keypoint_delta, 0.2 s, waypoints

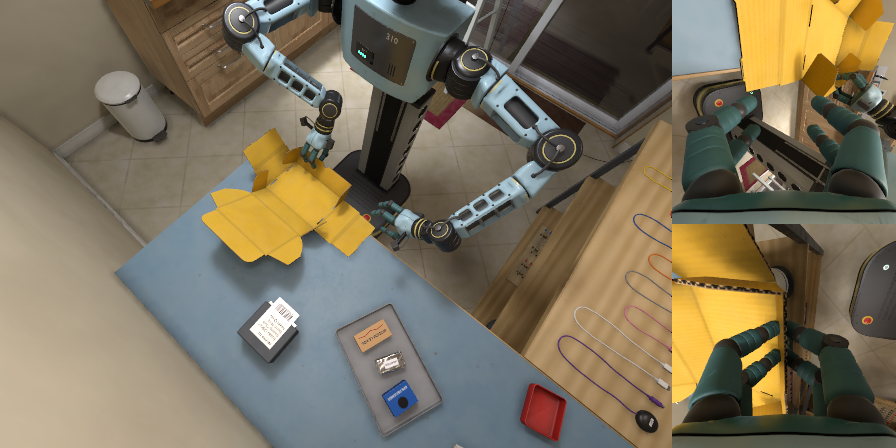R -51 929 613, -28 91 -30, 62 41 67, 0, tips 18 -9 129, 19 3 129, -19 3 129, -19 -9 130. L 177 887 386, -58 64 50, -49 -77 42, 55, tips 19 36 131, 19 -36 131, -19 -36 131, -19 36 131. Base. Camera 963, 3 93 38, 100 -3 0

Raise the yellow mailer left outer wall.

R498500500500499497505503504t500522488i500466471m500465470r500538469 L500505500497497503502504499t500500500i500500500m500500500r500500500
